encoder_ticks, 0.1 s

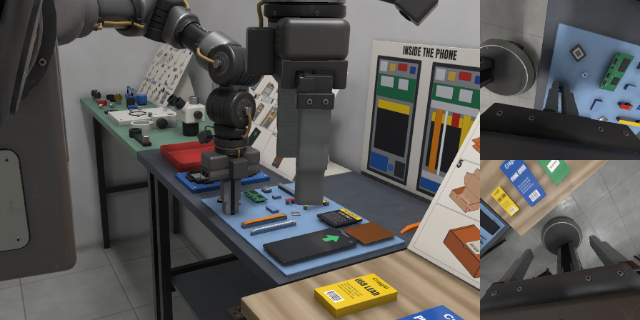R joints 162 5 -146 144 -16 23 -137, 318 -161 1061, 0 0 -100, -31 -95 0, 110. L joints 92 49 -116 116 -67 -10 72, 434 338 800, 0 0 -100, 99 12 0, 8. Torso joints 699. Base. Camera 135 -508 1188, 34 89 -30, 94 -35 1
3889,2109,381,3683,1871,2311,491,110,3092,2609,731,3367,1281,1940,2863,8,699,0,0,2048

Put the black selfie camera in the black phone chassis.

3889,2109,381,3683,1871,2311,491,110,3092,2609,731,3367,1281,1940,2863,9,698,0,0,2048
